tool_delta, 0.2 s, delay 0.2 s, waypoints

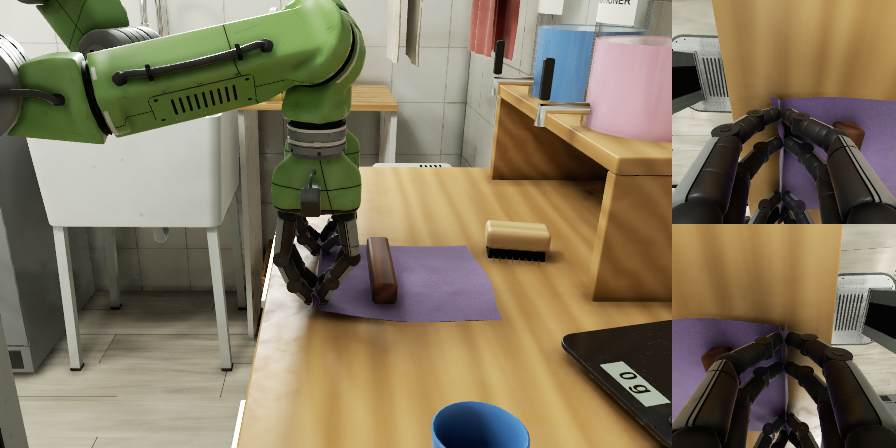R -18 312 612, 0 100 0, -100 0 2, 0, tips 18 -7 148, 18 7 148, -18 7 148, -18 -8 148. L -15 313 742, 0 100 0, 100 0 -1, 0, tips 18 4 148, 18 -10 148, -18 -8 149, -18 7 148. Base. Camera 338, 0 37 93, 100 -1 0

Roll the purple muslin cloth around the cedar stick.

R500515500500501500501t500521489i500471483m500470482r500529484 L500485500499501500500t500480489i500530484m500531482r500470482 B501499500
